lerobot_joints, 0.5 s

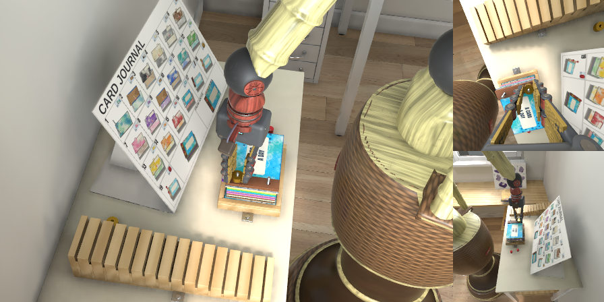R joints -37 -5 45 109 -2 31 123, 361 242 904, 1 -1 -100, 100 8 1, 21. Torso joints 220. Camera 99 953 1876, 24 -59 -77, -90 -43 5
{"j1.pos": -36.6, "j2.pos": -4.6, "j3.pos": 45.1, "j4.pos": 108.7, "j5.pos": -1.6, "j6.pos": 30.7, "j7.pos": 123.2, "grip.pos": 16, "t1.pos": 219.6}

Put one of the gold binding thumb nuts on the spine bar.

{"j1.pos": -36.7, "j2.pos": -4.6, "j3.pos": 45.3, "j4.pos": 108.6, "j5.pos": -1.4, "j6.pos": 30.4, "j7.pos": 167.5, "grip.pos": 0, "t1.pos": 219.5}
